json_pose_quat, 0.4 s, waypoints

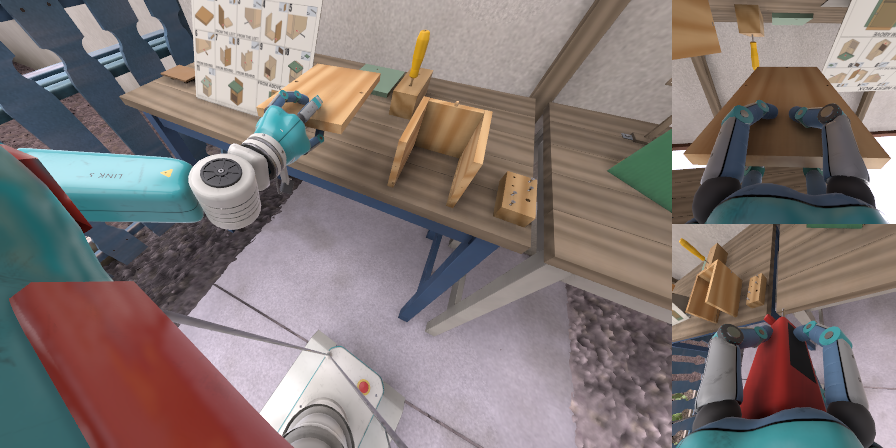R 378 -329 1022, 72 41 -56, -39 -43 -81, 34, tips 0 -24 122, 22 0 122, 0 23 122, -25 0 122. L 420 297 1026, 98 21 -1, -16 69 -71, 17, tips 0 17 121, 18 0 123, 0 -13 122, -13 0 123. Base. Head 35 55. Camera 135 41 1228, 47 33 -82, 57 -82 0
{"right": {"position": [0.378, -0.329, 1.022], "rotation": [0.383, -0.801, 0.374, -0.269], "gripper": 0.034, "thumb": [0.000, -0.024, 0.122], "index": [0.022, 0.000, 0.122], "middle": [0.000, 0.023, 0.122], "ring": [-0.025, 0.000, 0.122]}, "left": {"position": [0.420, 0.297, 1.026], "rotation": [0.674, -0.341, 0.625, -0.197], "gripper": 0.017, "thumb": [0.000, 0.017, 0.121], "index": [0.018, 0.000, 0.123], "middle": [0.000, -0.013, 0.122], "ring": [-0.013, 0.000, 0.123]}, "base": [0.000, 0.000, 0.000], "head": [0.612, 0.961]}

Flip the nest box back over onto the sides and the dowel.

{"right": {"position": [0.378, -0.329, 1.023], "gripper": 0.020, "thumb": [0.000, 0.014, 0.090], "index": [-0.025, 0.000, 0.073], "middle": [0.000, -0.025, 0.073], "ring": [0.024, 0.000, 0.071]}, "left": {"position": [0.441, 0.244, 1.048], "rotation": [0.683, -0.328, 0.619, -0.207], "gripper": 0.003, "thumb": [0.000, -0.016, 0.094], "index": [-0.029, -0.001, 0.063], "middle": [0.000, 0.032, 0.064], "ring": [0.030, -0.002, 0.067]}}
